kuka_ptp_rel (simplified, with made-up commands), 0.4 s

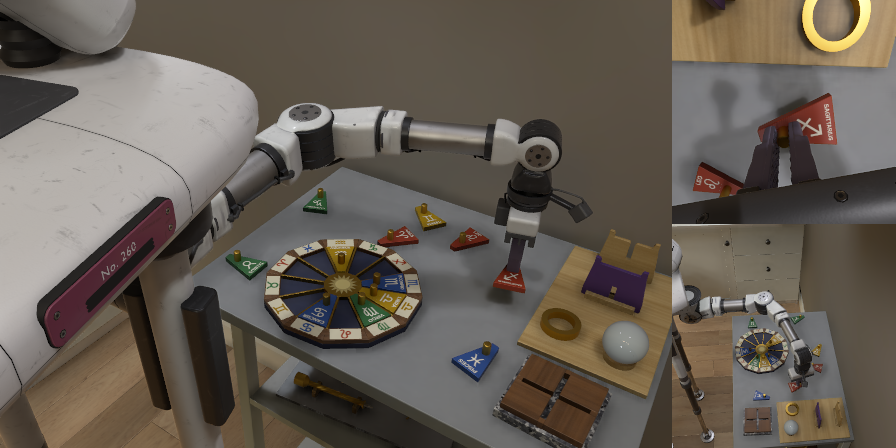R joints 11 97 89 75 84 93 2, 637 -463 948, 0 0 -100, -100 -1 0, 11. Torso joints 624. Base. Camera -270 -455 1609, 78 27 -57, 34 -94 1

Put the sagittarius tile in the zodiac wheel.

PTP_REL {A1 -9.74, A2 1.97, A3 -0.91, A4 13.25, A5 -2.78, A6 -1.27, A7 -35.85}
GRIP(0.4)
